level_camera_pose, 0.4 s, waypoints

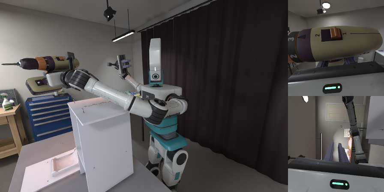R -94 -39 771, 43 0 -90, 10 99 5, 18. L -439 7 588, -80 -10 59, 59 -12 79, 47. Base. Camera 703, -1 22 98, 100 3 0
R477490443543500410510599505018 L390502397420490559559488579047 B500500500

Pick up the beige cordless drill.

R478490443543500410509599504018 L391500397420491559559489580037 B513500502
